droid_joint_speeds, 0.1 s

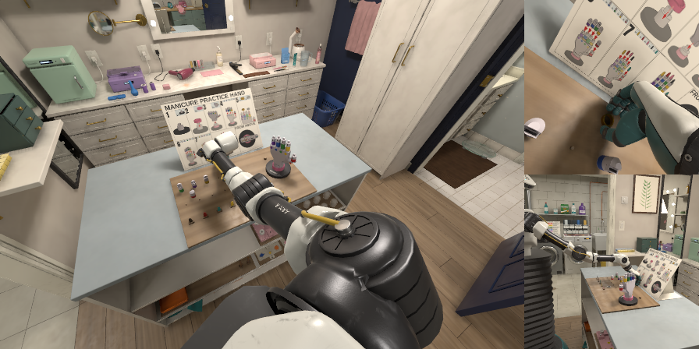R joints 48 17 37 6 -49 9, 646 -440 26, -1 0 -100, 94 -34 -1, 28, tips 15 25 124, 21 69 125, 4 69 125, -12 69 121, -28 71 109. Torso joints 375. Base. Head -48 46. Camera 57 -64 677, 45 -52 -73, -74 -67 2

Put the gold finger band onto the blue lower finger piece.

[0.02, 0.00, -0.04, 0.00, 0.02, -0.01, 0.71, 0.000, 0.000, 0.000, 0.000, 0.000, 0.000, 0.000, 0.000, 0.000, 0.000, 0.000, 0.000, 0.000, 0.000, 0.000, 0.000, 0.000, 0.000, 0.00, 0.00, 0.00]
